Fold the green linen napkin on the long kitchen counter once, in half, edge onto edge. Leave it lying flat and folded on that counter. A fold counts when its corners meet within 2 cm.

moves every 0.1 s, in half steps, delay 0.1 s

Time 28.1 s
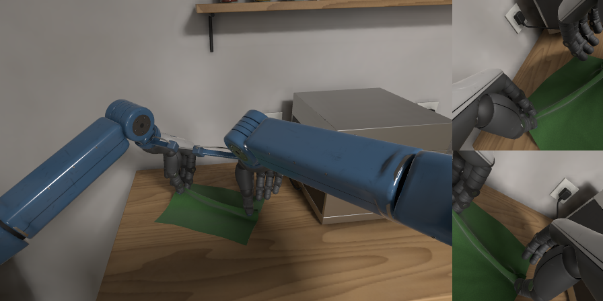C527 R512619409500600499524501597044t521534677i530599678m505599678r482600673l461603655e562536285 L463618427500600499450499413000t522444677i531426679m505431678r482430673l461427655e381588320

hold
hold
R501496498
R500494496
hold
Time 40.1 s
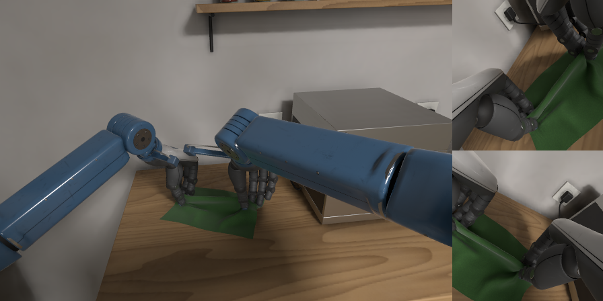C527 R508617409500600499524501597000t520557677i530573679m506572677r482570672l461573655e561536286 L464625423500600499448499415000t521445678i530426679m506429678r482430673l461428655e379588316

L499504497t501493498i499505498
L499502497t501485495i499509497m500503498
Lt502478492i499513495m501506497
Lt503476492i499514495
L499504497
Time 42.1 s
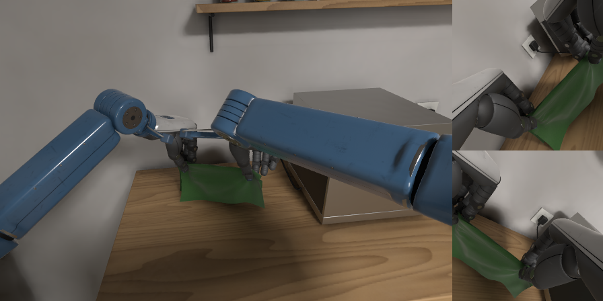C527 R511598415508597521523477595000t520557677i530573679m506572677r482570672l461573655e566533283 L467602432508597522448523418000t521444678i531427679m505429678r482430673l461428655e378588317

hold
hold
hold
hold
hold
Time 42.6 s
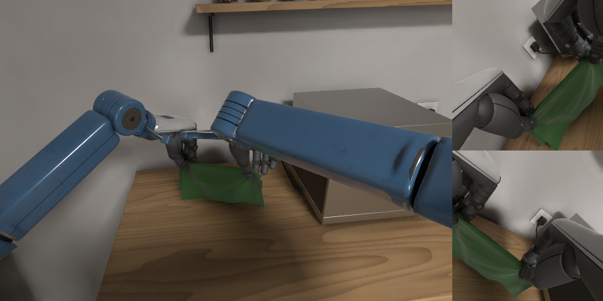C527 R511598415508597521523477595000t520557677i530573679m506572677r482570672l461573655e566533283 L467602432509597522448523418000t521444678i531427679m505429678r482430673l461428655e378588317

hold
hold
hold
hold
hold
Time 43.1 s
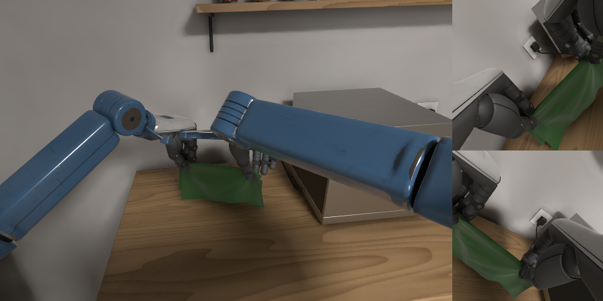C527 R511598415508597521523477595000t520557677i530573679m506572677r482570672l461573655e566533283 L467602432509597522448523418000t521444678i531427679m505429678r482430673l461428655e378588317

hold
R508498516501500498500 L508492518
R513500527503500499500 L512490529
R498510488508500497500 L497500490506498496500
R475524429516500493500e514542450 L473518428513498495500
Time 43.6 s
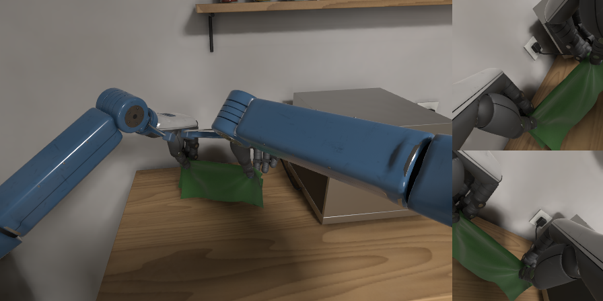C527 R512598419509597522523476594000t520557677i530573679m506572677r482570672l461573655e565534284 L469601436509597522448523418000t521444678i531426679m505429678r482430673l461428655e379587319

R458538387520500493500e515562426 L458532387520500493500
R455542382523500492500e508568423 L455536382523500492500e408498371
R457552389518500492500e496570425 L460546393520500493500e414488378
R459558399518500492500e491566427 L463554405518500492500e422480390
R464562409516500493500e487560432 L469556418516500493500e431474405
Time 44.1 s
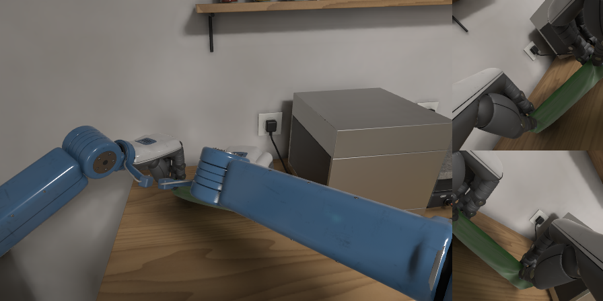C527 R503608395515591538521460589000t520557677i530573679m506572677r482570672l461573655e567550264 L459609412514592538451539422000t521444678i531426679m505429678r482430673l461428655e359587286

R468564415513500495500e485554436 L472556426513502495500e434472423
R472554430510500497500e486542449 L480548438510502496500e459478438
R478542443507500499500 L484538450e475482455
R485526462 L490524466503500499500e482488480
R493516475 L495512481e483492499
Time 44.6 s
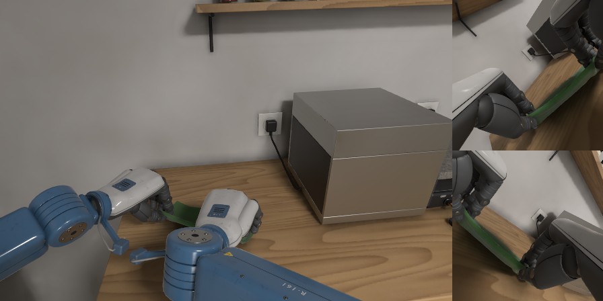C527 R496621378518587547519450585000t520557677i530573679m506572677r482570672l461573655e564559252 L454621398518587546452548427000t521444678i531426679m505429678r482430673l461428655e349581270

L499504491
L499500497
hold
hold
hold
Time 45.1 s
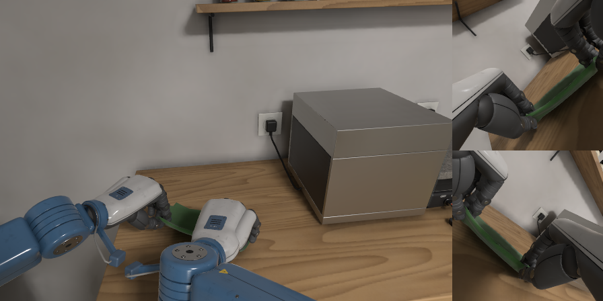C527 R496622377518587546519451585000t520557677i530573679m506572677r482570672l461573655e564560252 L453622397518587546452548427000t521444678i531426679m505429678r482430673l461428655e348581270

R498496495t503520493i499488496m500498498r500502500l500502500 L500496496t502481493i498512496m501504498r500498500l500498500
R498496495498500499500t502507497i500499499m500506500r500509501l499508501 L500496494498500499500t501493496i498501498m500495499r500491500l499493500
R496498494496500500500t501492499i500508500m500514501r500518501l499515500 L499496493496500500500t501507499i499489500m500487500r500487500l500484500
R498498495492500503500t501487500i500515500m500514501r500512500l500516500 L499496493493500501500t501513500i499485500m500487500r500483501
R499498493484500507500t502486500i500518498m500511500r500510500 L498498495487500505500t501515501i500485500m500487501r500490500
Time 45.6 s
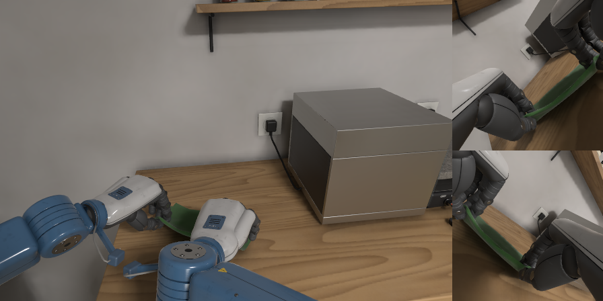C527 R495622376518588544519452586005t521554676i530576679m506582678r482583673l460585655e564560252 L453622396518588544452547426005t521446676i530420678m506420678r482419673l460416655e346581272

R500498494479500509500t501493500i500510499m500505500l501505500 L499498493480500507500t500507500i500493499m500493500r500494499l500494500
R498498488477500508500t500496500i500503500 L496496488477500510500i500499499r500498499
R494500482477500508500 L493494480477500510500
R490496472479500509500t500497501i500499500e512484513 L489494469478500511500
R488490467482500508500t500494501i500501500m500502500r500502499l500502500e513484512 L485490462480500507500t500502500i500498500m500498500r500498500l500498500
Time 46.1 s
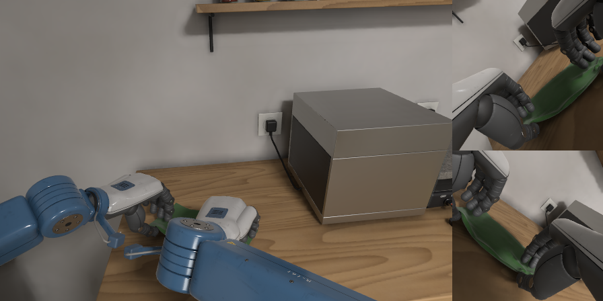C527 R494623373512595528522470593023t521545676i530590678m505589678r482590673l461593655e566556255 L452622392511595528450530419024t522456676i530411678m506411678r482410672l460407655e342580282

R490476468484500507500t500492501i500505500m500506500r500506499l500506500 L482476465484500507500t500505500i500494500m500494500r500494500l500494500
R489462474487500505500t500493500i500507500m500508500r500508500l500508500 L476460473487500505500t500507500i500492500m500492500r500492500l500492500
R491444490488502504500t500496500 L464438492490500504500t500506500e464480541
R490436509485504505500i500503500 L451424508490500504500
R484438539484508507500e484472565 L442418526491500505500
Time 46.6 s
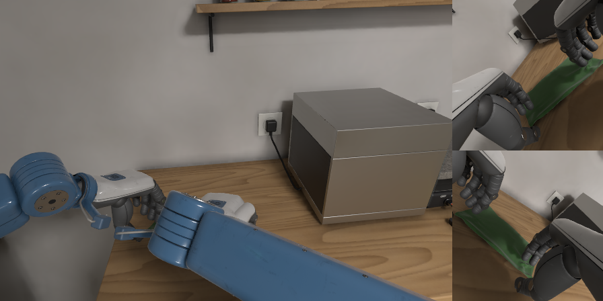C527 R491615367507598517524482595040t521536677i530596678m505597678r482598673l461601655e568552259 L445613386507598517449518416040t521464676i530403678m506403678r482402672l460399655e334575289

R479456563482510508500e467474581 L439424533491500505500
R502504490503498499500e505504489 L496500498500500500500
Re519512454
hold
L498492495
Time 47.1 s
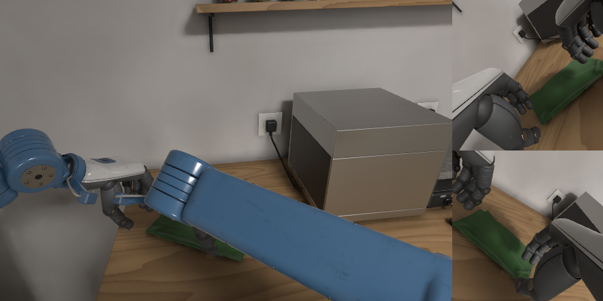C527 R491612368505599513526486596041t521535677i530597678m505597678r482598673l461601655e568551261 L443609387507599515449516416041t521464676i530403678m506403678r482402672l460399655e332575290

R496500498
L498500499
R499498497 L499498497e519512491
Le528516479
Le533518477
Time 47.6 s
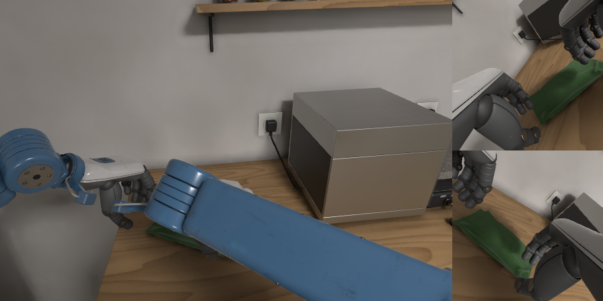C527 R490611368506599513525486596041t521535677i530597678m505597678r482598673l461601655e568551261 L442609387507599515449517416041t521464676i530403678m506403678r482402672l460399655e334576287

hold
R503500497
L501498498
hold
R502496496 L503498499
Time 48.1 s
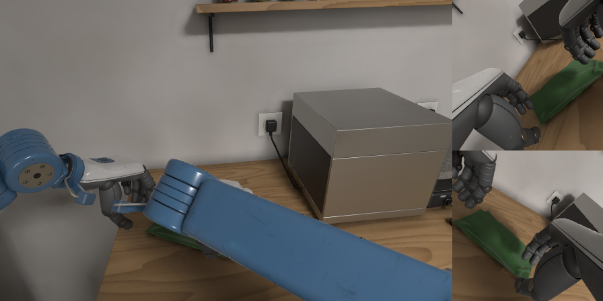C527 R490611368506599513525486596041t521535677i530597678m505597678r482598673l461601655e568551260 L442609387507599515449517416041t521464676i530403678m506403678r482402672l460399655e337577286

R512486492 L513496510497500501500
R528476485 L525496523495498502500
R548466479 L539494542492498503500
R561460473e549468466 L553496550491498505500
R569462468e553462459 L565498548491498505500
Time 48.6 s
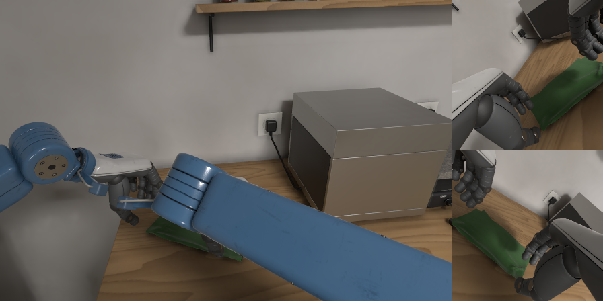C527 R497607366506599514525485596041t521535677i530597678m505597678r482598673l461601655e575548255 L448609393505599511449513415041t521464676i530403678m506403678r482402672l460399655e346582297

R570468466e553464455 L572502536490496504500
R564478466e543472453 L576506520490496504500
R552486467e535476456 L576508510491498505500
R539492473e526480468 L578510500491498505500
R529494482 L578514495491498505500
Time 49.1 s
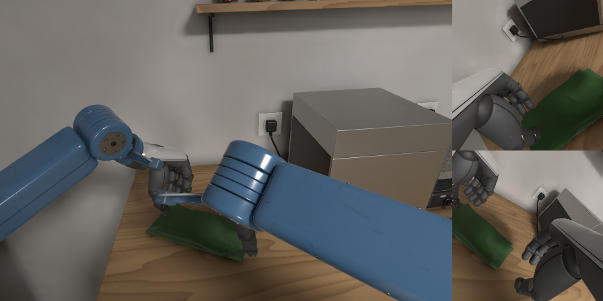C527 R512601358505599514525485596041t521535677i530597678m505597678r482598673l461601655e586541244 L466611400500600502451502413041t521464676i530403678m506403678r482402672l460399655e368587311

R515496489 L578516493490496504500
L575518496490496504500
R499498497 L564522496492498503500
L552526495495500502500
L536524497495500502500e529496518
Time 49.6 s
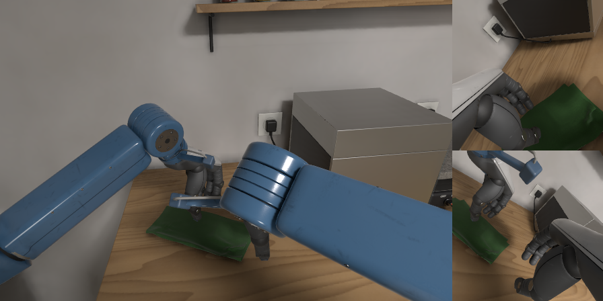C527 R515600357505599513525486596041t521535677i530597678m505597678r482598673l461601655e587540242 L484617399496600493454492412041t521464676i530403678m506403678r482402672l460399655e386589316

L522516498e514494525
L509508499498498499500e502494520
hold
hold
hold
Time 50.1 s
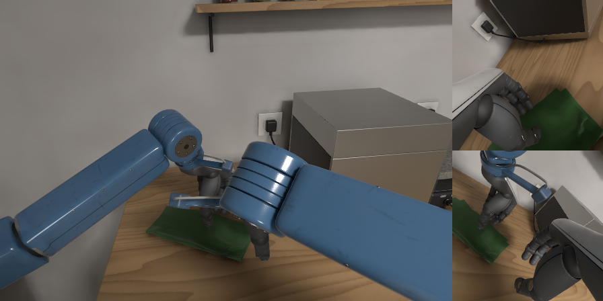C527 R515600357506599513525486596041t521535677i530597678m505597678r482598673l461601655e587540242 L488620398495599490454489412041t521464676i530403678m506403678r482402672l460399655e388588319

hold
hold
L498500499
R498500499 L497500501
hold
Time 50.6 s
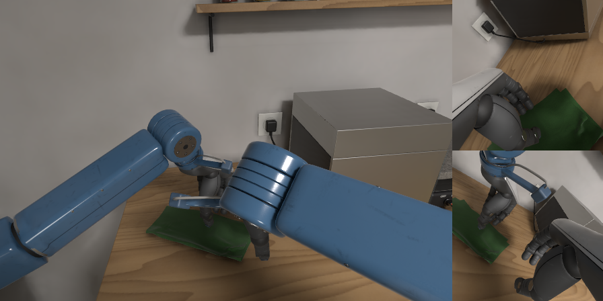C527 R515600357506599513525486596041t521535677i530597678m505597678r482598673l461601655e587540242 L488620399495599490454489412041t521464676i530403678m506403678r482402672l460399655e387588319

hold
hold
L499498497
L499506497
L499512497
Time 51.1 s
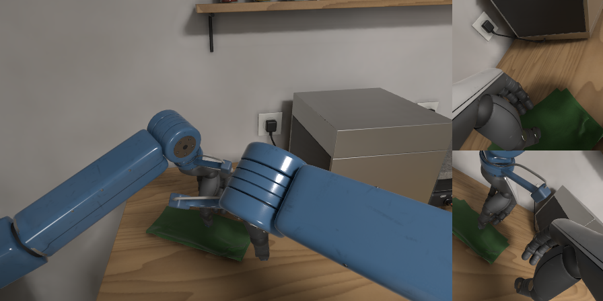C527 R515601357506599513525486596041t521535677i530597678m505597678r482598673l461601655e587540242 L488620399495599490454489412041t521464676i530403678m506403678r482402672l460399655e387588319

L499516497
L499512497
L499510497
L499506497
hold
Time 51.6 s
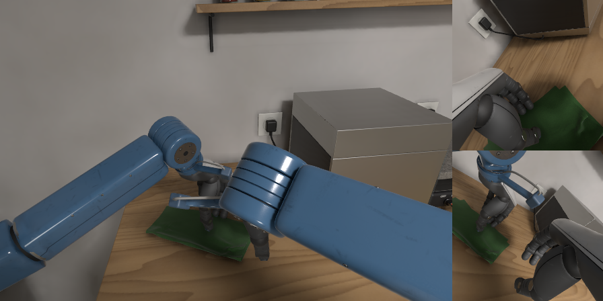C527 R515601357506599513525486596041t521535677i530597678m505597678r482598673l461601655e587540242 L488624399495599490454489412041t521464676i530403678m506403678r482402672l460399655e387588318

L499502497
hold
hold
hold
L499502497499502502500i500500501
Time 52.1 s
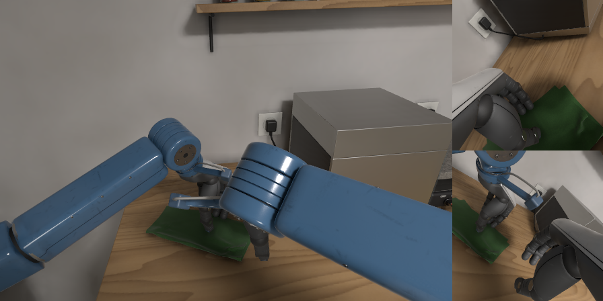C527 R515601357506599513525486596041t521535677i530597678m505597678r482598673l461601655e587540242 L488624399496599491454490412040t521464676i530403678m506403678r482402672l460399655e387588318

L502502496499504502500
L506502496500508500500
L508504497500510500500
L510502497499510502500
L510502497499510502500
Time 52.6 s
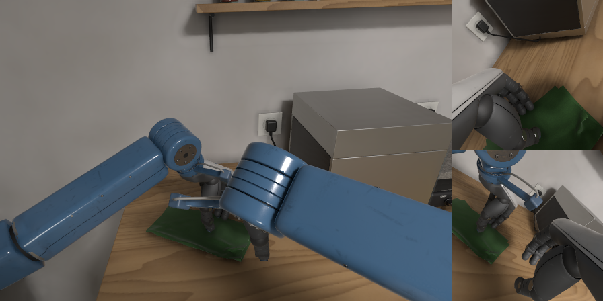C527 R515601357506599513525486596041t521535677i530597678m505597678r482598673l461601655e587540242 L489624399495600492450490414040t521465676i529405678m506403678r482402672l460399655e386588320

L508502497500510500500i501497500
L505502498500508500500i501496500
L503502497i501496501
Li500496501
Li500496501
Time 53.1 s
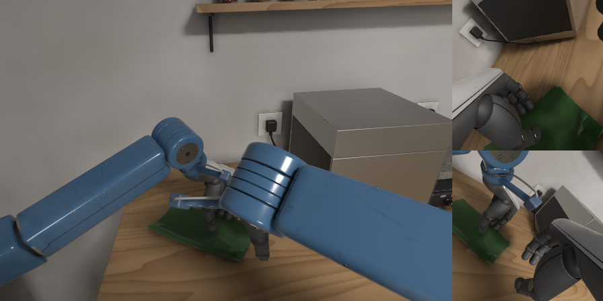C527 R515601357506599513525486596041t521535677i530597678m505597678r482598673l461601655e587540242 L491624399494600492445490417040t521465676i530404678m506403678r482402672l460399655e386588321

Li500496501
hold
L497500497i500496501
L497488497i500496501
L496472498i500496501
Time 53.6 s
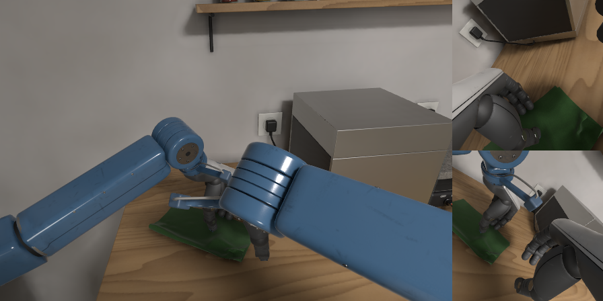C527 R515601357506599513525486596041t521535677i530597678m505597678r482598673l461601655e587540242 L491624398494600492445490417041t521465676i530403678m506403678r482402672l460399655e386588321

L491442501503500499500i500499500
L481416499506500496500i500502499
L462402497509498493500i500503499
L446404500509496493500
L436418502509496493500
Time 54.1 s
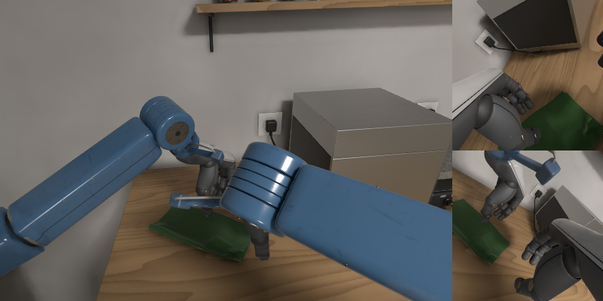C527 R515601357505599513525486596041t521535677i530597678m505597678r482598673l461601655e587540242 L486607399498600497446496416041t521465676i530402678m506403678r482402672l460399655e381587322

L438432505509498495500
L450456506505498498500
L465474505503498499500
L483490499
hold
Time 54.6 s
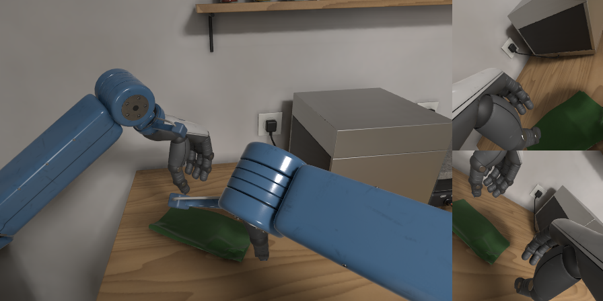C527 R515601357506599513525486596041t521535677i530597678m505597678r482598673l461601655e587540242 L475595400502600502447503415041t521465676i530403678m506403678r482402672l460399655e373586322

hold
hold
hold
hold
hold
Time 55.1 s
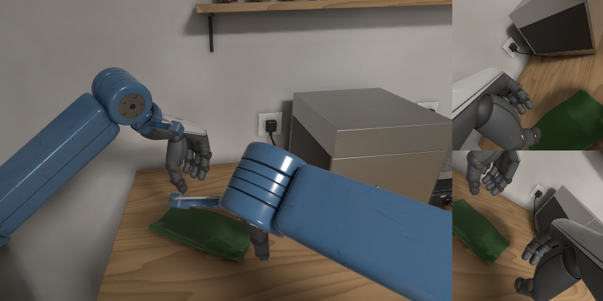C527 R515601357506599513525486596041t521535677i530597678m505597678r482598673l461601655e587540242 L474595400502600502447503415041t521465676i530403678m506403678r482402672l460399655e373586322

hold
hold
hold
hold
hold
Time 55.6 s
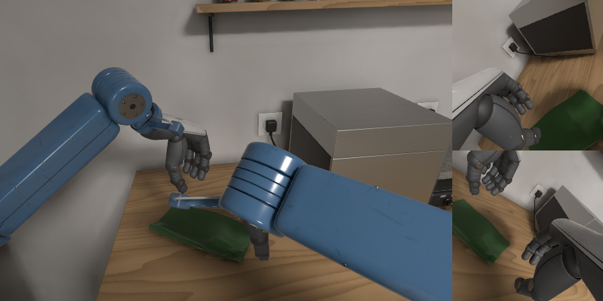C527 R515601357506599513525486596041t521535677i530597678m505597678r482598673l461601655e587540242 L474595400502600502447503415041t521465676i530403678m506403678r482402672l460399655e373586322

hold
hold
hold
hold
hold
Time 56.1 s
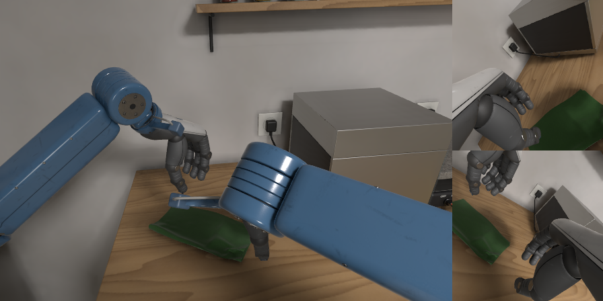C527 R515601357506599513525486596041t521535677i530597678m505597678r482598673l461601655e587540242 L474595400502600502447503415041t521465676i530403678m506403678r482402672l460399655e373586322

done
